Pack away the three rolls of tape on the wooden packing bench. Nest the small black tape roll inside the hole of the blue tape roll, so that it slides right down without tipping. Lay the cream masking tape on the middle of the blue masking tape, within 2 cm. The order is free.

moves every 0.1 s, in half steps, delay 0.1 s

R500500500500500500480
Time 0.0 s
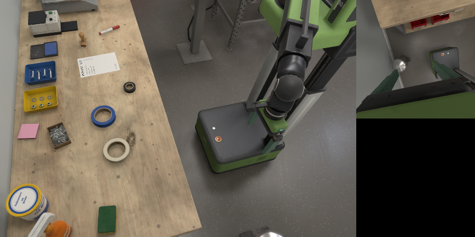C556 R584699362500600500472500596110e592632385

R488500508499500503500
R467500523499500504500
R439500545497500509500
R414498565496502514500
R397498579495502516500
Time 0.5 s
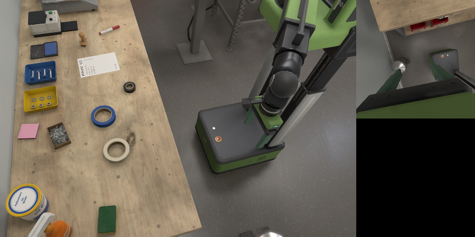C556 R578699366497600499472500596090e590632388

R388496584495502518500
R385496587495502518500
R384494585495502518500
R383492587496502520500
R385492587496502520500
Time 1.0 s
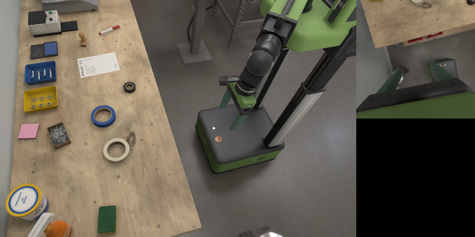C556 R556698383486599496474500596090e580632406

R383490587496502520500
R385490587496502520500
R383488587496502520500
R382486585496502520500
R379486582497502518500
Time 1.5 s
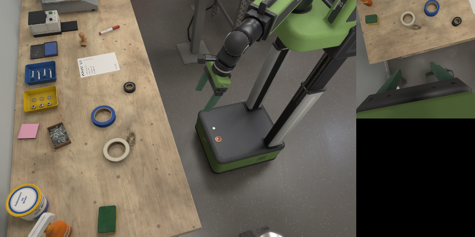C556 R534697401473596493475500597090e569632424

R376484579497502518500
R374484578498502520500
R374482578496502520500
R377480581496502520500
R380478586496502520500
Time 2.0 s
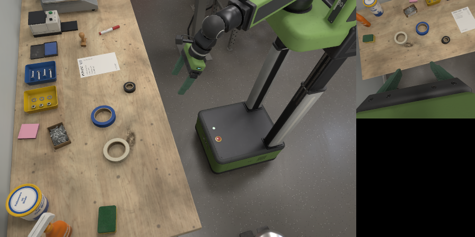C556 R510694418462592491476499597090e556632439

R385478589496502520500
R390476591496502520500
R393476593494502521500
R394474594494502521500
R391474593494502521500
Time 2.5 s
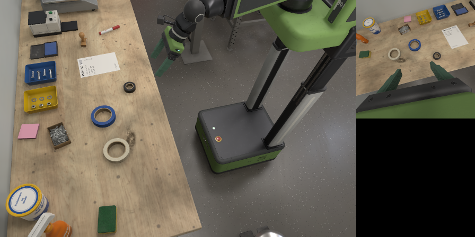C556 R488690437450586488477500597090e544632455

R388472590496502520500
R387472586496504520500
R384472585496504520500
R384470585495504518500
R383470587495502518500
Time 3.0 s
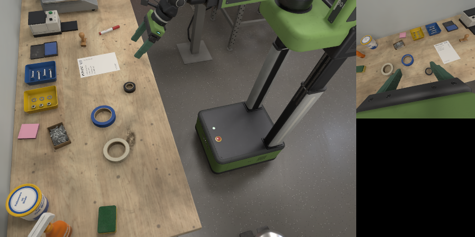C556 R466685455439578487478500598090e532632471

R397472579495502518500
R416476564497502516500
R444482543
R467488523
hold
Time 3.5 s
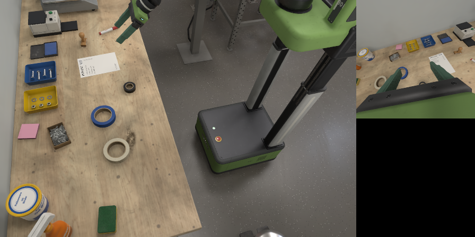C556 R449680469432572485479500598090e520632483

hold
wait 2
R500502500
R500508500e500508500
R500518500e500518500
R500528500e502530499
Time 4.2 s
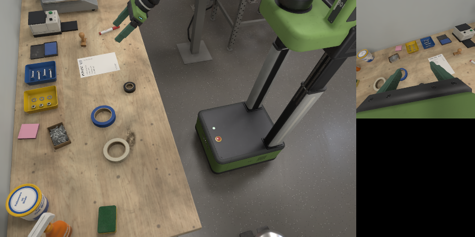C556 R448680470431571486479500598090e519632484

R500538500e500540500
R499548498e500548500
R499558498e497554499
R500568500e496558499
R500574500e493560498
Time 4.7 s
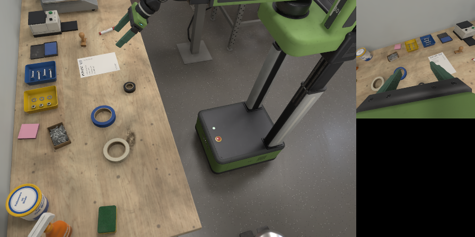C556 R448688469431571486479500598090e519640484

R500572500e494560500
R500568500e497560499
R500568500e498560501
R500566500e498560501
R500566500e498560501
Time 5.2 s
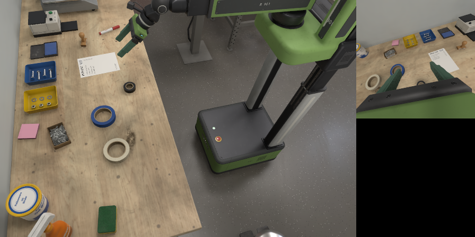C556 R448701469432572486479500598090e518652484

R500566500e500560500
R500566500e500560500
R500566500e498560501
R500568500e498560501
R500568500e498560501
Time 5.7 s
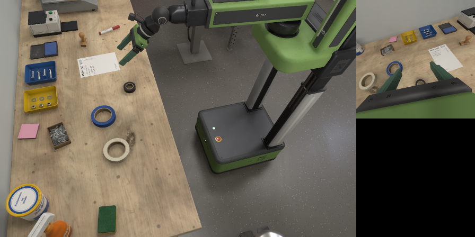C556 R448713469432572486479500598090e518665484

R500568500e498560501
R500568500e498560501
R500566500e500560500
R500566500e500560500
R500568500e498560501
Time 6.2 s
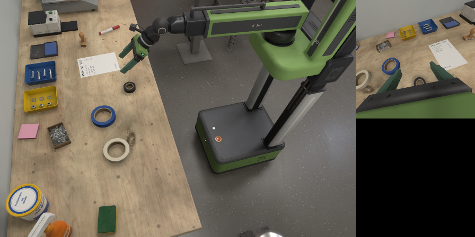C556 R448726469432572486479500598090e518677484

R500566500e498560501
R500566500e498560501
R500566500e500560500
R500568500e498560501
R500568500e498560501
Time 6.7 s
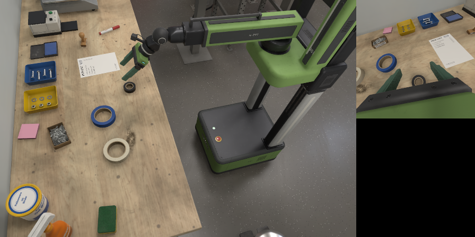C556 R448738469432572486479500598090e518690484

R500568500e498560501
R500566500e500560500
R500562500e503560501
R500554500e507560502
R500546500e507552502
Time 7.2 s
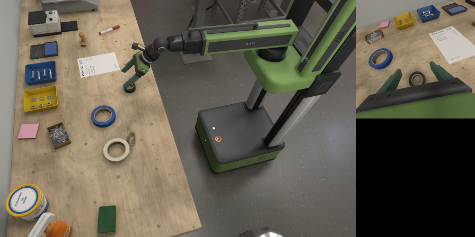C556 R448751469432572486479500598090e518702484

R500534500e504538501
R500520500e503522501
hold
hold
hold
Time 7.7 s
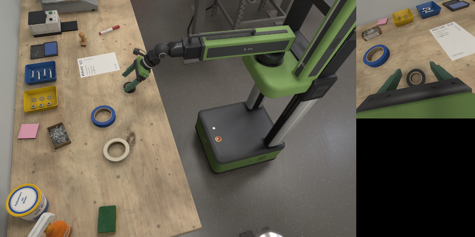C556 R448757469431571486479500598090e519710484

R502506499501500497488
R506512498502500493500
R511520496503498489500
R515526495503498484500
R515526495503498484500
R511522496502500487500
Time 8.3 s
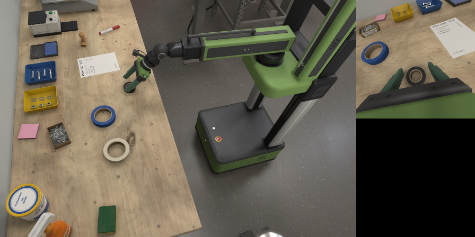C556 R449760469435575486479500598078e518710484

R508514498501500491500
hold
hold
R499502498500500500478
hold
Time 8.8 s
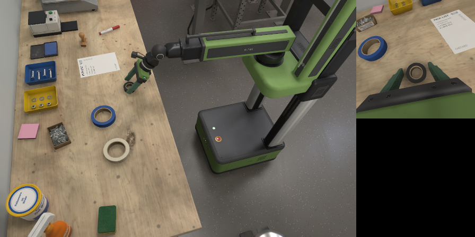C556 R451763469440579487479500598078e516710483

R500500500
R500500500
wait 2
R500496500500500500495
R500482500e500482500
R500464500e500464500
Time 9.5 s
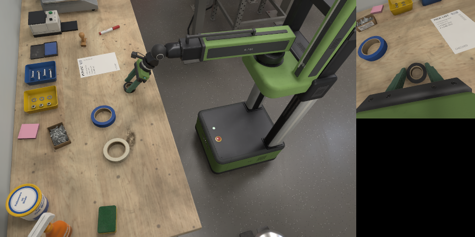C556 R451763468440579487479500598060e516710483

R500448500e503450501
R500442500e500444500
R500450500e500450500
R500468500
hold
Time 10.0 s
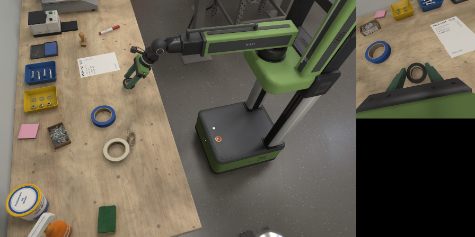C556 R451754468440579487479500598060e516701483

hold
hold
R490498480500498500500
R478498457500494500500
R461498424500492500500
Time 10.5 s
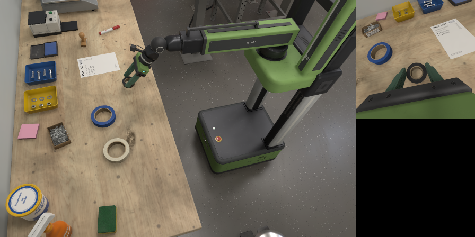C556 R450752467440579486478500598060e516699482

R450498402500488500500
R444498388500488500500
R441498380500486500500
R441498378500486500500
R439498379500486500500
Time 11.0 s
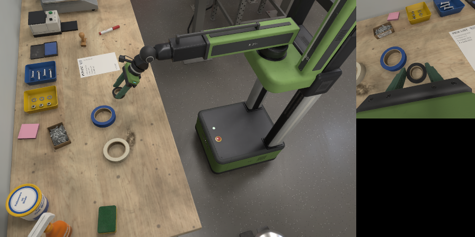C556 R440752447441579482471500596060e504699469

R441498378500486500500
R442498382500488500500
R452496400498488501500
R461496424
R477496453498494501500
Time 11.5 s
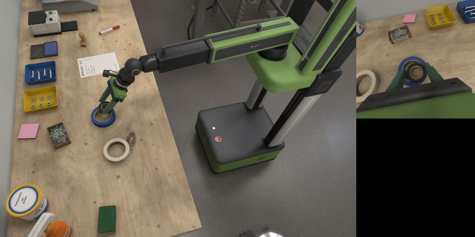C556 R428752425443579477463500593060e490699451

hold
hold
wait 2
R500500500
R500510500e499510498
R500524500e499524498
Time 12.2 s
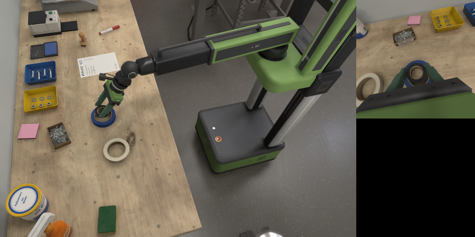C556 R425752421443578476461500592060e487699447

R500540500e499538498
R500544500e499542498
R500534500e499534498
hold
hold
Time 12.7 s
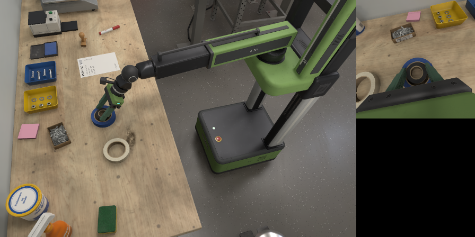C556 R425758421443579476461500592060e487706446

hold
R500500500500500500515
R500500500500500500508
hold
hold
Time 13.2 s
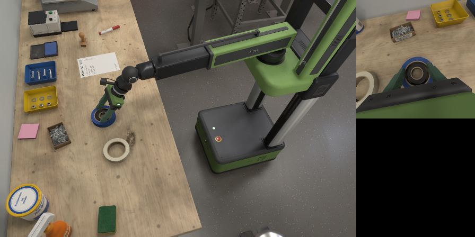C556 R425759421443579476461500592075e487706446

hold
hold
hold
hold
hold
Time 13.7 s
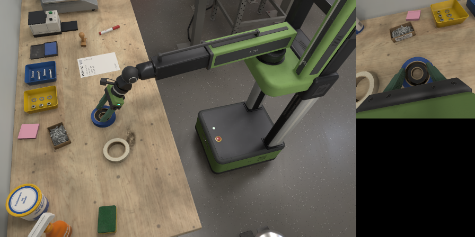C556 R425759421443579476461500592068e487706446

hold
R509488482498498507490
R520476462494494514500
R535470432493490517500
R546470412491488518500
R552474398492486513500
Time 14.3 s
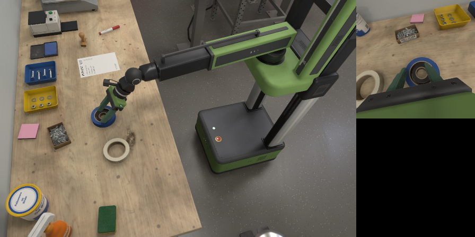C556 R428756416439575473459500591058e491706444

R554478393493484511500
R554484393496484508500
R553492395497484505500
R544502408501488497500
R535512430505490494500
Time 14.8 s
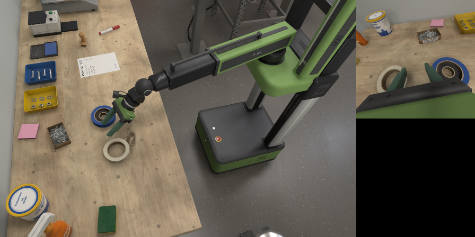C556 R438753395437569464450500587058e501706431

R520512458504494492500
R510508478
hold
R501500497
hold
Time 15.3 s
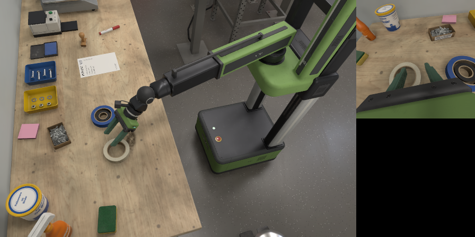C556 R442754385441571463446500584058e503706424

hold
R500504500
R500518500e500518500
R500536500e500534500
R500550500e500550500
R500550500e500552500
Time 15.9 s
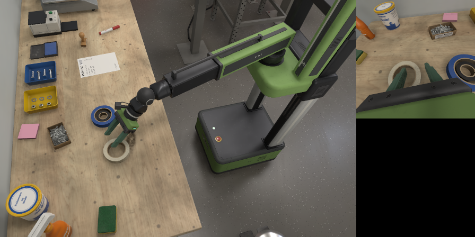C556 R442757385441572463446500584058e502708424

R500540500e500540500
hold
hold
hold
hold
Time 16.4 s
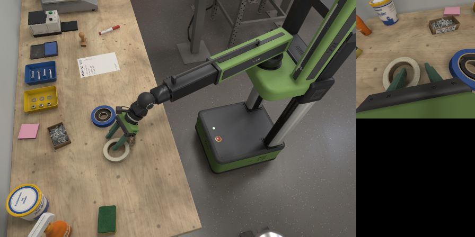C556 R442764385441572463446500584058e502716424

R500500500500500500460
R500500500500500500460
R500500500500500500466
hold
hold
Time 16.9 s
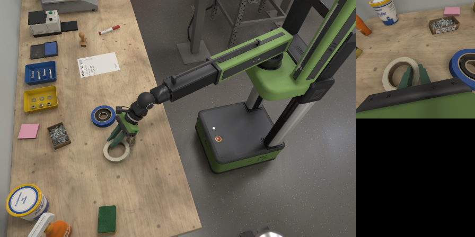C556 R442764385441572463446500584021e502716424

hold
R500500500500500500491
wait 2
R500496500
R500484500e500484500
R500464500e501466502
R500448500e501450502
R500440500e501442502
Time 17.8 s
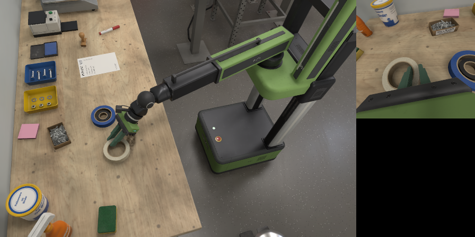C556 R442761385441572463446500584021e503714424

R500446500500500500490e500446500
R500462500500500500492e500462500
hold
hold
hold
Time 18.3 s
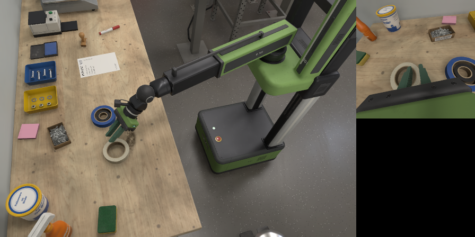C556 R442752385441572463446500584022e503704424

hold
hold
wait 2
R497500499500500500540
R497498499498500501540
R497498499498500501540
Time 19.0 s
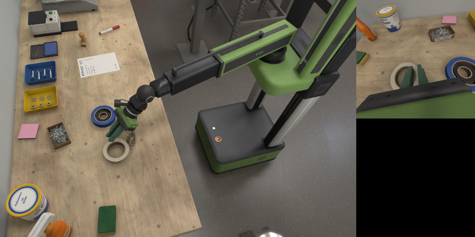C556 R442752385441572463446500584015e502704424

R500498500498500501529
hold
R500500500
hold
hold
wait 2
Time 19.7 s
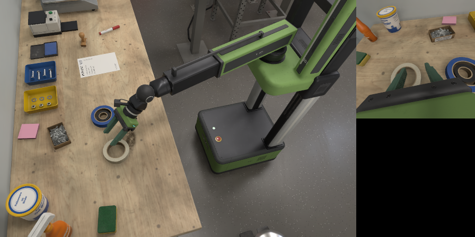C556 R442752385441571462446500584058e502704424

R500504500
R500518500e500518500
R500536500e499536498
R500552500e499550498
R500560500e499558498
R500554500e499554498
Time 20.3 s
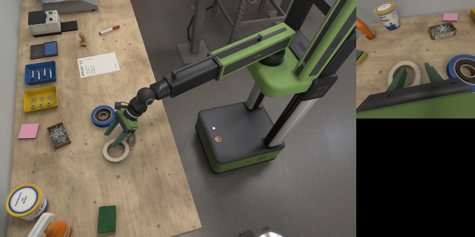C556 R442758385441571462446500584058e502709424

R500538500e499538498
hold
hold
hold
R500500500500500500460
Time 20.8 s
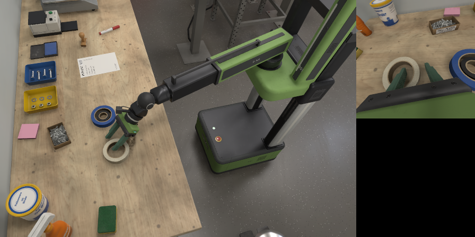C556 R442764385441571462446500584058e503716424

R500500500500500500460
R500500500500500500464
hold
hold
hold
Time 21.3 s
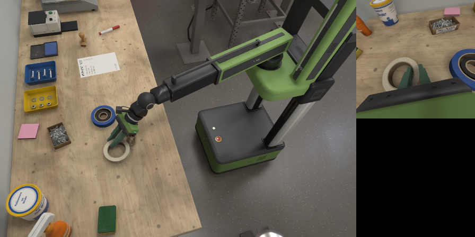C556 R442764385441571462446500584021e502716424

hold
R500500500500500500491
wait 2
R500498500
R500488500e498488501
R500472500e497470499
R500452500e500456500
R500442500e500444500
R500442500e498444501
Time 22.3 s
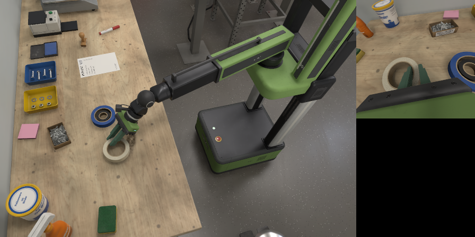C556 R442759385441571462446500584020e503713424

R500456500e498456501
hold
hold
hold
hold
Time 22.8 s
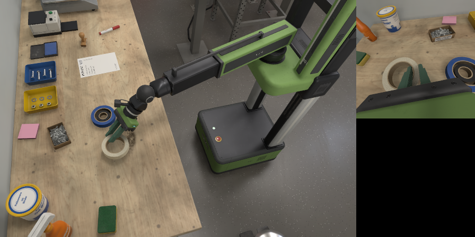C556 R442752385441571462446500584020e503705424

R490498520500502500500
R480498542500506500500
R466500572500510500500
R457500591500512500500
R450500606500514500500
R448500613500516500500
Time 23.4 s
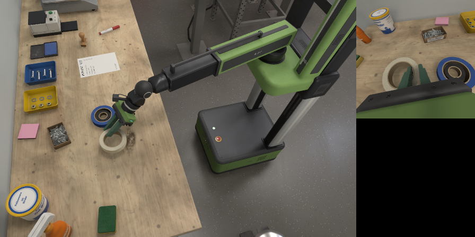C556 R438752394439571465450500586020e500705430

R446500616500516500500
R448500615500516500500
R448500615500516500500
R450500612500516500500
R457500595502514499500
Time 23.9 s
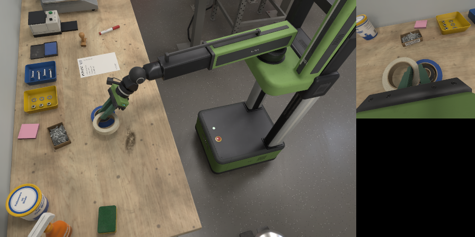C556 R428752417436571471459500591020e494705447

R467500573502512499500
R478500545
R488498523500504500500
hold
R501498502
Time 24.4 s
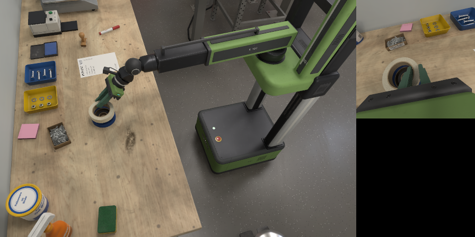C556 R422753431434572476465500594020e489705456

hold
hold
R500504500
R500514500e499514498
R500526500e499526498
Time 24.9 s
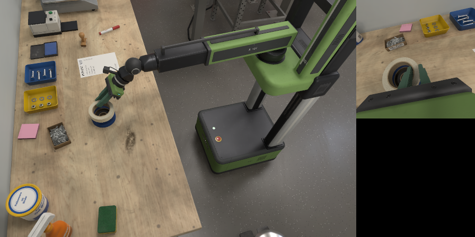C556 R422753432434571476466500594020e489705456

R500530500e500532500
R500524500e500524500
hold
hold
R500500500
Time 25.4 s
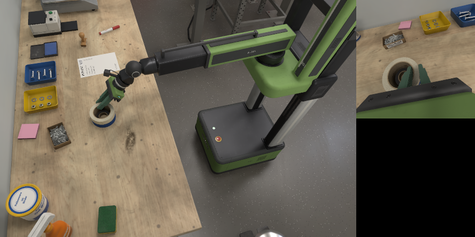C556 R422757432434571476466500594020e489709456

hold
hold
R500500500500500500539
hold
hold
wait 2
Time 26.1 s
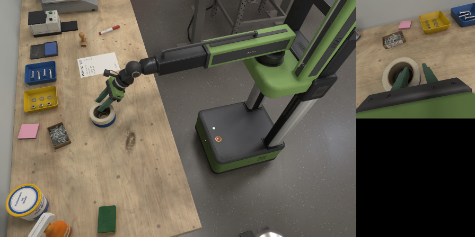C556 R422757432434571476466500594050e489709456

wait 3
R500496500
R500486500e500486500
R500468500e500468500
R500450500e503454501
R500432500e507444502
